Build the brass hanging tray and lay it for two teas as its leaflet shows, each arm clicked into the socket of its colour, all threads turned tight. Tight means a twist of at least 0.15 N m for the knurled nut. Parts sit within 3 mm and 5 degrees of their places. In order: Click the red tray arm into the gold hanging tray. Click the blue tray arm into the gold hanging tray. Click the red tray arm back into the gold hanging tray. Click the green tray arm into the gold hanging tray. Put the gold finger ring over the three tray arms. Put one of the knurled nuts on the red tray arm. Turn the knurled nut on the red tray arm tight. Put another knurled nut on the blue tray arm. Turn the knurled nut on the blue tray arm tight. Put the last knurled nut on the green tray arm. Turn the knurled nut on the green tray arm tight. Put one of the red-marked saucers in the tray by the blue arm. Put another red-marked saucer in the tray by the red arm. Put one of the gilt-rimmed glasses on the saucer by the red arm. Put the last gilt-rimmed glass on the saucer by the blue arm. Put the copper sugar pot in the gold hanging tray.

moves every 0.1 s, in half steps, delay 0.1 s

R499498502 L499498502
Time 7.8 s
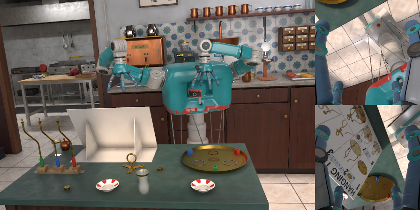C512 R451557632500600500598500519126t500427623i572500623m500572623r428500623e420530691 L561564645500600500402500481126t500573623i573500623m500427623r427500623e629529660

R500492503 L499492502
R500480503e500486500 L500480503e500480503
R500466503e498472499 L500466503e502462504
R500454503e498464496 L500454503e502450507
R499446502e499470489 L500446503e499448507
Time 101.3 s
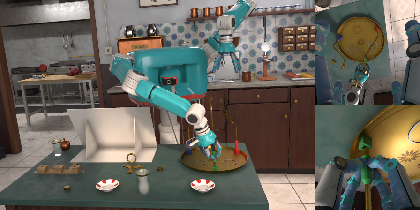C512 R552622546534592517534471590009t500489621i509500623m500512622r487500623e473541563 L581539605500600502591499541126t500573623i573500623m500427623r427500623e619463663

R506506502502496504500t500524483i460504457m499460459r543503454
R502506501i460504456m499460458r543503453
R499506502i460504456m499459458r543503453
R499506502i460504456m499459458r543503453
R499506502i460504457m499459458r543503453
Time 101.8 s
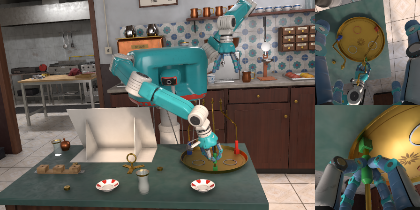C512 R553625546531593519533471590009t500489621i509500623m500512622r487500623e477544564 L581539605500600502591499541126t500573623i573500623m500427623r427500623e619463663

R499506502i460504456m499460458r543503453
R499506502i460504457m499460459r543504453
R499508502i460504457m499460459r543504453
R499508502i460504457m499460458r543504453
R499506502i460504457m499460458r543504453
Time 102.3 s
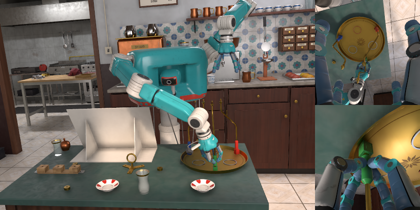C512 R553627546531593519533471590009t500489622i509500623m500512622r487500623e478546565 L581539605500600502591499541126t500573623i573500623m500427623r427500623e619463663

R499502502t499524483i460504456m499460458r543504453
Ri460504457m499460459r543504453
Ri460504457m499460459r543504453
Ri460504457m499460459r543504453
Ri460504456m499460458r543504452
R499504502i460504456m499460458r543504452
R499508502i460504457m499460459r543504453
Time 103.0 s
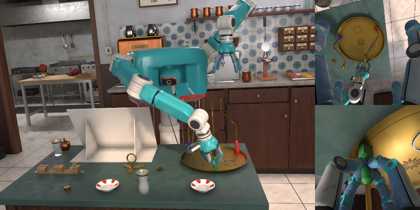C512 R553628546531593519533471590009t500489621i509500622m500512622r487500623e478547566 L581539605500600502591499541126t500573623i573500623m500427623r427500623e619463663

R499512502i460504457m499460460r543504453
R499514502t499523484i460504457m499460460r543504453
R499516502i460504457m499460460r543504453
R497516503i460504457m499460460r543504453
Rt500528477i460500458m500461460r542500459
hold
R497508503
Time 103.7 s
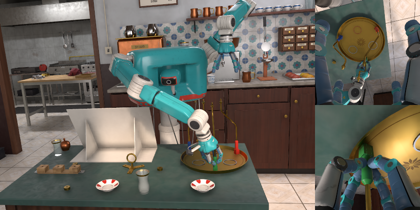C512 R553629546532593518533471590009t500489621i509500622m500512622r487500623e478547566 L581539605500600502591499541126t500573623i573500623m500427623r427500623e619463663

R497500503
R499494502
R499490502
hold
R499490502
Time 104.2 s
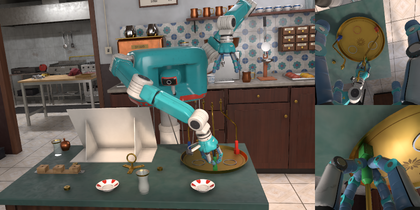C512 R553629546531593519533471590009t500490621i509500622m500512622r487500623e478547566 L581539605500600502591499541126t500573623i573500623m500427623r427500623e619463663

hold
hold
hold
R499496502
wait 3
Rt500525480i462500463m500463465r540500464
Rt500513492i479500486m500480487r522500487
Rt500499500i500500501m500500501r500500501
Rt500498500i501500500m500501500r499500500
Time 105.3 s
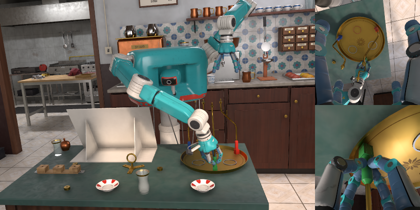C512 R553629546531593519533471590010t500489621i510500623m500512623r487500623e478546566 L581539605500600502591499541126t500573623i573500623m500427623r427500623e619463663

Rt500498500i502500500m500502500r498500500
Rt500497500i503500499m500503499r497500499
Rt500490500i513500499m500510499r491500499
Rt500488501i514500499m500512499r490500499
Rt500492501i511500500m500509500r492500500
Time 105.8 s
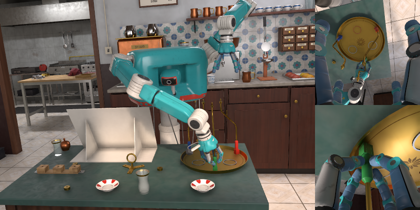C512 R553628546531593519533471590020t500483622i515500623m500517623r482500623e478546565 L581539605500600502591499541126t500573623i573500623m500427623r427500623e619463663

Rt500496501r496500500
hold
hold
R497486500
R494472498
R490462494
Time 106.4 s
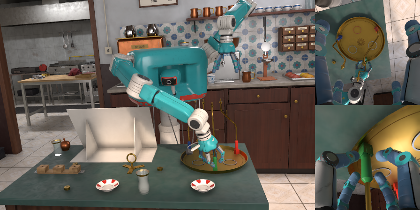C512 R553627546531593519533471590037t500475623i526500623m500526623r474500623e477546565 L581539605500600502591499541126t500573623i573500623m500427623r427500623e619463663

R485458493
R482450493
R480448493500498500500
R472456492499494502500
R460474495497488503500
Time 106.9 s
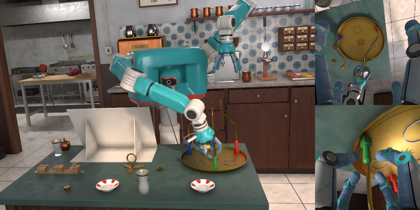C512 R549616544531593519532471590037t500475623i526500623m500526623r474500623e471537561 L581539605500600502591499541126t500573623i573500623m500427623r427500623e619463663

R445492500496478505500
R433508508496472507500
R430516517496470507500
R435516521495468506500
R438510523494468508500
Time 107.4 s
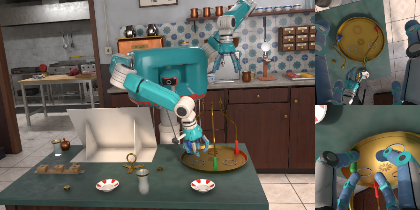C512 R534616545523595521515476596037t500475623i526500623m500526623r474500623e461533559 L581539605500600502591499541126t500573623i573500623m500427623r427500623e619463663

R440506527492468506500
R440502533492468506500
R440500536493470505500t500498500i502500500m500502500r498500500
R445498534495474503500
R453498531495480503500t500498500
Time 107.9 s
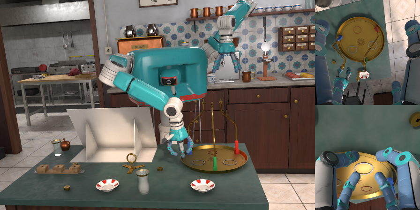C512 R517618552512597519488482598038t500474623i526500623m500526623r474500623e450529557 L581539605500600502591499541126t500573623i573500623m500427623r427500623e619463663

R462496520497486503500
R474492509499490502500
R485492503
hold
hold
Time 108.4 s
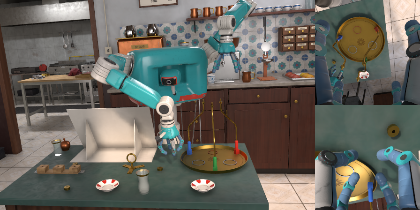C512 R508617556508598517476485596042t500472623i528500623m500527623r472500623e444526558 L581539605500600502591499541126t500573623i573500623m500427623r427500623e619463663

hold
B500500495
B500500482
B500500466
R497498503 B500499459
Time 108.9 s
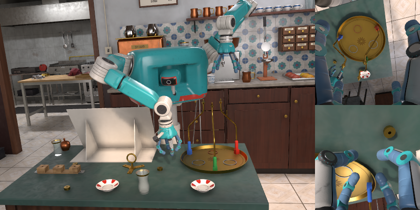C512 R505617556508598517479485597042t500472623i528500623m500527623r472500623e442526559 L580539603500600502593499538126t500573623i573500623m500427623r427500623e619463661

B500498466
B500496482
hold
hold
R500496503
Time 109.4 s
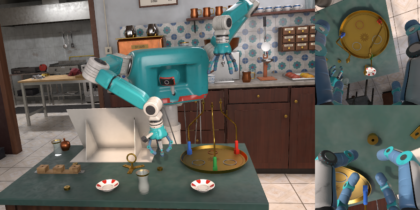C512 R497617557510598517487485598042t500472623i528500623m500528623r472500623e433526566 L575539598501600502595499531126t500573623i573500623m500427623r427500623e618463651

hold
hold
hold
hold
hold
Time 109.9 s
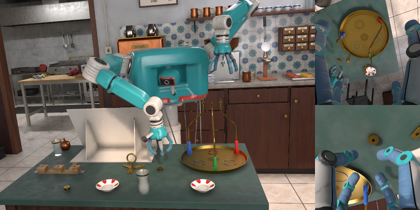C512 R497617557510598517487485598042t500472623i528500623m500528623r472500623e433526565 L575539597501600502595499531126t500573623i573500623m500427623r427500623e618463651

hold
R500486500499494502500 B500500500
R499474502496486502500
R497470497496480502500
R493474496495474503500
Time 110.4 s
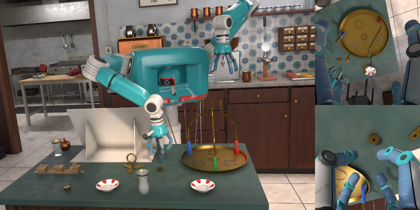C512 R497614556508598516480486597042t500472623i528500623m500528623r472500623e433524565 L575539597501600502595499531126t500573623i573500623m500427623r427500623e619463650

R490492494493472502500
R488512492493472502500
R487522491493476502500
R488518492494480500500
R488514495496486502500
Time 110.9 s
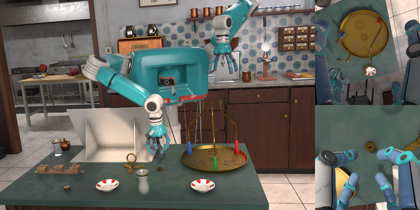C512 R494616554503599511458491590042t500472623i528500623m500528623r472500623e433524565 L575539597501600502595499531126t500573623i573500623m500427623r427500623e618463651

R493512496497492500500
R496506499
R497500500500498500500
R499498502
hold
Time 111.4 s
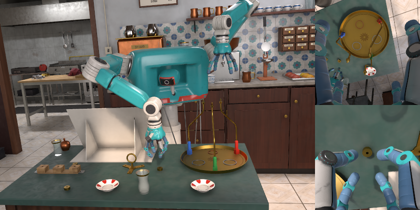C512 R492618553502599510453492588042t500472623i528500623m500528623r472500623e433525565 L575539597501600502595499531126t500573623i573500623m500427623r427500623e618463651

hold
hold
B500500495
B500500481
B500500463
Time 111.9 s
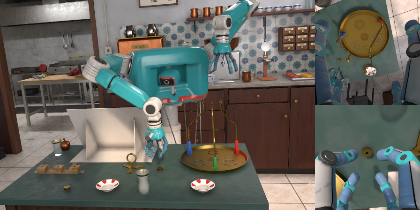C512 R492618553502599510453492588042t500472623i528500623m500528623r472500623e433525566 L574539597501600502595499530126t500573623i573500623m500427623r427500623e618463650

B500499452
R497498500 L497498500 B500497452
B500496460
B500494478
R502496501
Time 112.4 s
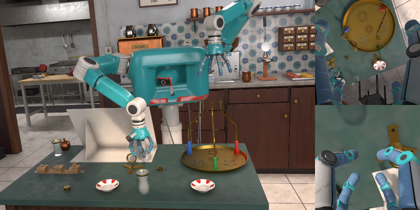C512 R475618558503599510467492594042t500472623i528500623m500528623r472500623e419525578 L563539588501600502599499515126t500573623i573500623m500427623r427500623e615463635

R503496503 L502496504
hold
hold
hold
R492476506497494500500 B500500500
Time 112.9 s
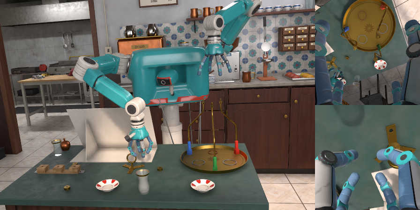C512 R475618558503599510468492594042t500472623i528500623m500528623r472500623e419525579 L563539587501600502599499514126t500573623i573500623m500427623r427500623e615463633

R480454514496486502500
R460456529493478502500
R447472547490470502500
R450496547490470502500
R461520533492476501500
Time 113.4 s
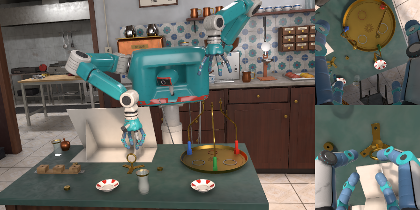C512 R466611564501600504451497587042t500472623i528500623m500528623r472500623e410518583 L563539587501600502599499514126t500573623i573500623m500427623r427500623e615463633

R479532519494484500500
R489530509497492500500
R498516506499496502500
R500504503
R502498501500500500500
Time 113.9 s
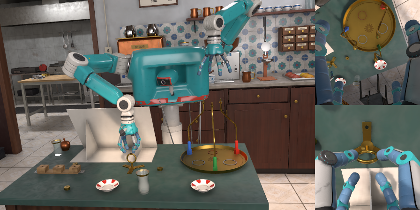C512 R462617568500600500442500582042t500472623i528500623m500528623r472500623e406520585 L563539587501600502599499514126t500573623i573500623m500427623r427500623e615463633

hold
R499500502
R499518504
R501540508
R501554508e516536490
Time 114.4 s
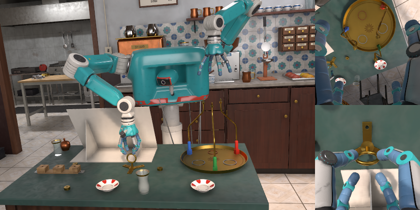C512 R462620568500600500442500582042t500472623i528500623m500528623r472500623e407522585 L563539588501600502599499514126t500573623i573500623m500427623r427500623e615463633

R500556506e516532490
R502550504
R502542504t500504500i496500500m500497500r504500500
R500528500t500505500m500496500r505500500
R499518502i495500500m500496500
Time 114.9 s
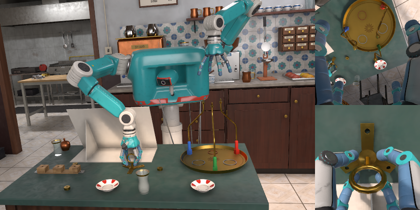C512 R462634569500600500442500582039t500474623i526500623m500526623r474500623e410531583 L563539587501600502599499514126t500573623i573500623m500427623r427500623e615464633

R499508502t500505500i495500500m500496500r505500500
Rt500505500i495500500m500496500r505500500
Rt500505500i495500500m500496500r505500500
Rt500505500i495500500m500496500r505500500
Rt500505500i495500500m500496500r505500500
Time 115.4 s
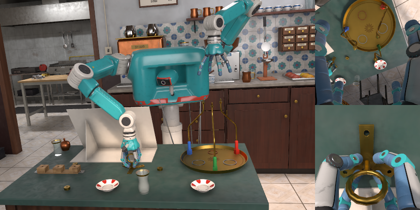C512 R462636569500600500442500582026t500482623i519500623m500521623r481500623e411533583 L563539587501600502599499514126t500573623i573500623m500427623r427500623e615463633

Rt500505500i495500500m500496500r505500500
Rt500505500i495500500m500496500r505500500
Rt500505500i495500500m500495500r505500500
Rt500505500i495500500m500495500r505500500
Ri495500500m500495500r506500500
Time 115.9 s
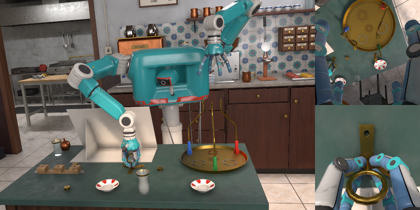C512 R462636569500600500442500582013t500489623i513500623m500515623r487500623e411533583 L563539587501600502599499514126t500573623i573500623m500427623r427500623e615463633

Rt500499500i494500500m500495500r506500500
Ri494500500m500495500r506500500
Rt500501499i497500498m500499499r503500498
Rt500515492i480500486m500481488r521500486
R500492500t500526482i466500469m500467472r535500468
R502484501t500530474i459500455m500460458r541500454
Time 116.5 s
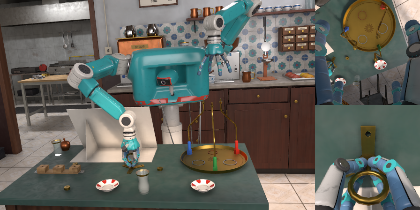C512 R462636569500600500442500582005t500492622i509500624m500511623r491500624e411533583 L563539587501600502599499514126t500573623i573500623m500427623r427500623e615463633

R502472501
R500464500t500526476i461500457m500460457r540500456
R500458500t500526477i461500458
R500458503t500525478m500460459
R499472502t500523480m500459458r538501458
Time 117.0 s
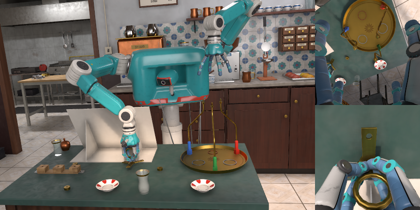C512 R462629569500600500442500582002t500497620i507500622m500512623r494500622e409528584 L563539587501600502599499514126t500573623i573500623m500427623r427500623e615463633

hold
hold
Ri462501459m500459457r538501458
Ri462501459r538501458 L500494503
Ri462501459r538501458 L500474506
Ri462502459m500459456r538502458 L503454515
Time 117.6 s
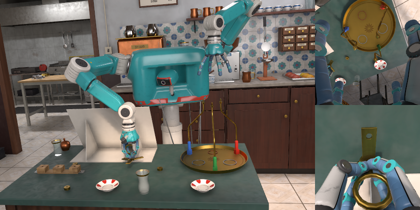C512 R462626569500600500442500582002t500497620i507500622m500512623r494500622e408526584 L563538587501600502599499514126t500573623i573500623m500427623r427500623e615463633

Ri462502459r538502458 L508446543499502502500
Ri462502459r538502458 L514450570499504502500
Ri462502459r538502458 L517462578
Ri462502459r538502458 L515472565500502500500
R500496500i462503459r538503458 L511480549
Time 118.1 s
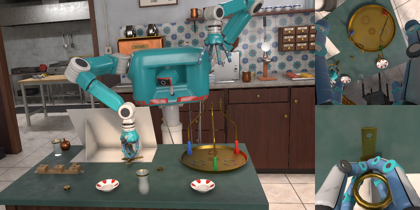C512 R462626569500600500442500582002t500497620i507500622m500512623r494500622e408526584 L566527600500600501599500513126t500573623i573500623m500427623r427500623e622461645

Ri462503459m500458455r538503458 L507486532
Rt500523481i462503459r538503458 L503492518
Ri462503459r538503458
Ri462503459r538503458
Ri462503459m500458454r538503458
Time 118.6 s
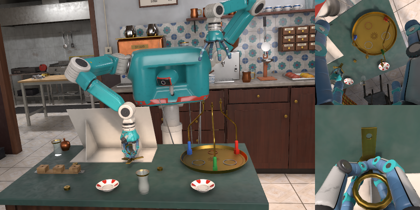C512 R462626569500600500442500582002t500497620i507500622m500512623r494500622e408526584 L567524607500600501599500512126t500573623i573500623m500427623r427500623e625461650

Rt500522481i462503459r538503458 B500500501
Ri462503459r538503458 B500500510
Ri462503459r538503458 B500500527
R502498501i462503459r538503458 L502498504 B500500546
Rt500522482i462504459m500458453r538503458 B500502557
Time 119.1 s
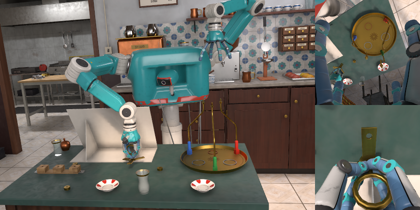C512 R465626568500600500440500580002t500497620i507500622m500512623r494500622e411526581 L569524608500600501599500515126t500573623i573500623m500427623r427500623e626461653

R503498500i462504459r538504458 B500503560
Ri462504459r538504458 B500505557
Ri462504459r538504458 B500506546
Ri462504459r538504458 B501508529
Rt500521483i462504459m500458452r538504458
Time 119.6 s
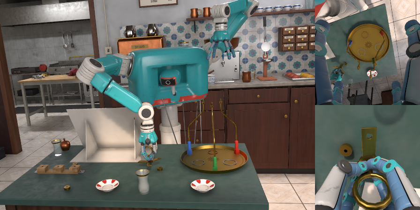C512 R485626560500600500425500567002t500497620i507500622m500512623r494500622e429526562 L579524621500600501594500534126t500573623i573500623m500427623r427500623e625461676

R497496500i462504459r538504458 L498498499
Ri462504459r538504458
Ri462504460r538504459
Rt500521484i462504460r538504459
Ri462504460r538504459
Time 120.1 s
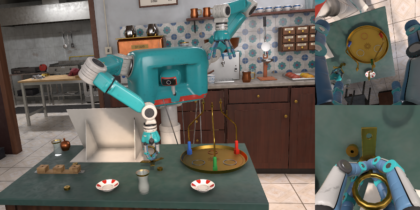C512 R487626560500600500424500565002t500497620i507500622m500512623r493500622e431526560 L579524622500600501593500536126t500573623i573500623m500427623r427500623e625461678

Rt500520484i462505460m500458451r538504458
Ri462505460r538505458
Ri462505460r538505458
Ri462505460r538505458
R503488500i462505460r538505458 B500500500
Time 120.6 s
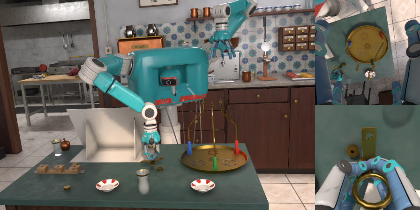C512 R487626560500600500424500565002t500496620i507500622m500512623r493500622e431526560 L579524622500600501593500536126t500573623i573500623m500427623r427500623e625461678

R513466500500502500500i462505460r538505458
R524438502t500520485i462505460m500458450r538505458
R537416503500504503500i462505460r538505458
R547402503502506504500i462505460r538505458
R550396509503506503500i462505460r538505458e530440502
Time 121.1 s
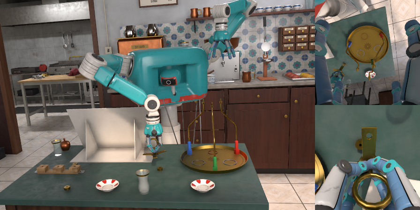C512 R491615560500600500425500566002t500496620i507500622m500512623r493500622e432520561 L579524622500600501593500536126t500573623i573500623m500427623r427500623e625461678

R552396513503506503500t500519485i462505460r538505458e534442503
R555398513502508504500i462506460r538505458
R558402510502508504500i462506460r538505458
R559404508503508503500t500519486i462506461r538506459
R562404508503508503500i462506461m500458449r538506459
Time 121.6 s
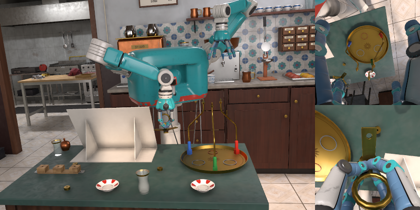C512 R506588562496600502430496571002t500496620i507500622m500512623r493500622e441506561 L579524622500600501593500536126t500573623i573500623m500427623r427500623e625461678

R566406509503508503500i462506460r538506458
R575414511500508503500i462506460r538506459
R583424513500508503500i462506460r538506459
R591436520503508503500i462506461r538506459
R596448529503506503500i462506461r538506459
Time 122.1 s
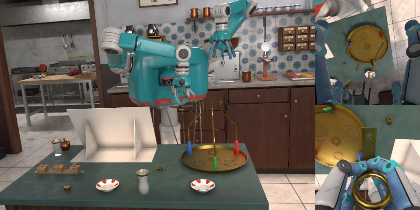C512 R525565565494600504435493576002t500496621i507500622m500512623r493500622e457496564 L579524622500600501593500536126t500573623i573500623m500427623r427500623e625461678

R598458536502506501500t500518487i462506461r538506459e597486531
R599468545502506501500i462506461r538506459
R592480547502506501500i462507461m500458448r538506459
R579496543i462507461r538506459
R558508534500502500500i462507461r538506459
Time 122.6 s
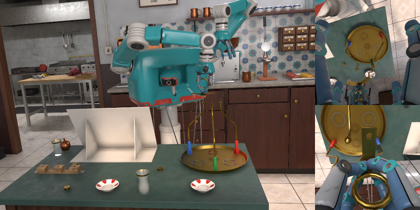C512 R550556575492599507440490579002t500496621i507500622m500512623r493500622e482494572 L579524622500600501593500536126t500573623i573500623m500427623r427500623e625461678

R536516526i462507461r538507459
R520516517i462507461r538507459
Ri462507461r538507459
Rt500517488i462507461r538507459
Ri462507461r538507459
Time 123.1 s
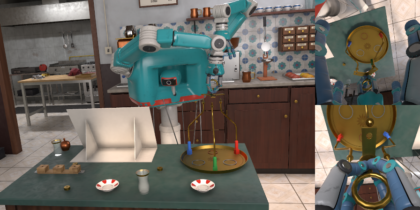C512 R560559581492599507441489580002t500496621i507500622m500512623r493500622e492497577 L579524622500600501593500536126t500573623i573500623m500427623r427500623e625461678

Ri462507461m500458447r538507459
R499498502i462507461r538507459
R497502500i462507461r538507459
R495506496498500499500i462507461r538507459
R494506495i462508461r538507459
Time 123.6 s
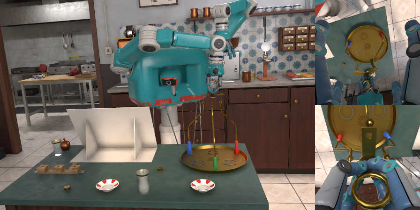C512 R560560580492599507441490580002t500496621i507500622m500511623r493500622e492497576 L579524622500600501593500536126t500573623i573500623m500427623r427500623e625461678

R494506495498500499500i462507461r538507459
R495506496498498499500i462507461r538507459
R497506497498498499500i462507461r538507459
R495506496498500499500i462507461r538507459
R495506496498500499500i462507461m500458446r538507459
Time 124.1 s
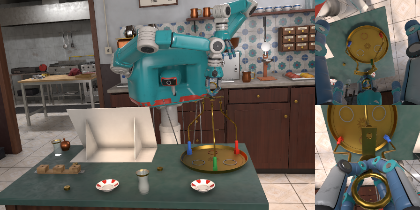C512 R558562579493600505440491580002t500496621i507500622m500511623r493500622e490498575 L579524622500600501593500536126t500573623i573500623m500427623r427500623e625462678

R497504500i462507461r538507459
R499504502i462508461r538507459
R500504503i463508461r538507459
R499504502t500517488i462507461r538507459
R499506502i462508461r538507459
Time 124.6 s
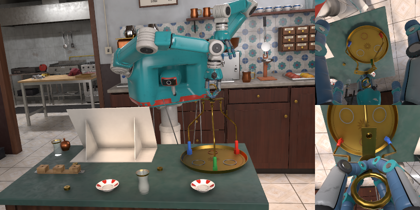C512 R558564578494600505440492580002t500496621i507500622m500511622r493500622e490499574 L579524622500600501593500536126t500573623i573500623m500427623r427500623e625461678

R499506502i462507461r538507459
R499506502i463508462m500459447r538507459
R499506502i463507462r539507459
R499506502i463507461r538507459
R497508503i463507461r538507459
